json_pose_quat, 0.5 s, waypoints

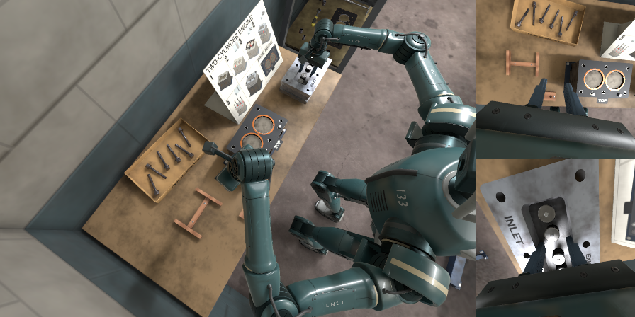R 517 -402 61, 0 3 -100, 100 -1 0, 41. L 531 205 284, 34 -5 -94, -16 -99 0, 34. Base. Camera 417 339 898, 17 -27 -95, -86 -52 -1
{"right": {"position": [0.517, -0.402, 0.061], "rotation": [0.009, -0.711, -0.703, -0.011], "gripper": 0.041}, "left": {"position": [0.531, 0.205, 0.284], "rotation": [0.013, 0.982, -0.077, 0.174], "gripper": 0.034}, "base": [0.000, 0.000, 0.000]}

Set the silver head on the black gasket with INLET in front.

{"right": {"position": [0.518, -0.402, 0.086], "gripper": 0.064}, "left": {"position": [0.530, 0.206, 0.284], "rotation": [0.014, 0.981, -0.077, 0.175]}}
